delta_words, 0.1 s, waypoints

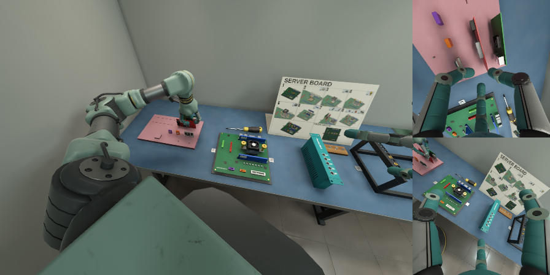R 368 204 182, -6 60 80, 99 11 -1, 142, tips 0 -82 147, 71 41 147, -71 41 147. L -78 478 546, 5 97 22, -4 -22 98, 29, tips 0 23 147, 19 -12 146, -19 -11 147. Base. Head 38 48. Camera 576, 0 75 66, 100 0 0

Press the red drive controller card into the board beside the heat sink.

R right 0 L left 38 down 16 away 26 tipnear 8 cw 14 tipleft 4 close 1t500500500i500500500m500500500 B500500500 E496500
